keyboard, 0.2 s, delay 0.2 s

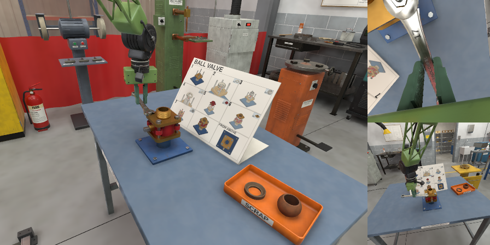R -147 337 755, -2 100 -1, -92 -2 -38, 18. Base. Camera 466, 2 48 88, 100 -5 0

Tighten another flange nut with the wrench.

> f1 x18
